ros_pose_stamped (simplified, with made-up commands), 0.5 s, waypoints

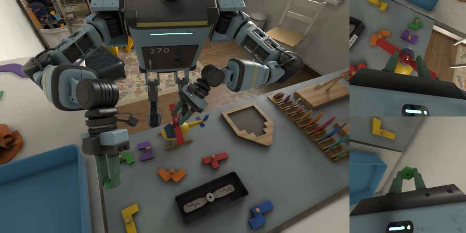R 705 -207 267, 74 3 -67, 35 83 43, 29. L 436 -4 148, 32 -63 -71, -89 -45 0, 46. Base. Camera 855 -78 686, -62 9 -78, 12 99 2
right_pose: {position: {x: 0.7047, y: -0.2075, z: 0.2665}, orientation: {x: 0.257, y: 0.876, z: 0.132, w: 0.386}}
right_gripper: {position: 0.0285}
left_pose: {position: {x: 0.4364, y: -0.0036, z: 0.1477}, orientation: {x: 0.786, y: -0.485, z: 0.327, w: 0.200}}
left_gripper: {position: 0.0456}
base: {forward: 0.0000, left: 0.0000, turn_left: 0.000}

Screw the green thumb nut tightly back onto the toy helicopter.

right_pose: {position: {x: 0.6285, y: -0.1425, z: 0.2349}, orientation: {x: 0.192, y: 0.941, z: 0.067, w: 0.270}}
right_gripper: {position: 0.0185}
left_pose: {position: {x: 0.4119, y: 0.0887, z: 0.1540}, orientation: {x: 0.753, y: -0.521, z: 0.331, w: 0.228}}
left_gripper: {position: 0.0486}
base: {forward: -0.0007, left: 0.0002, turn_left: 0.000}
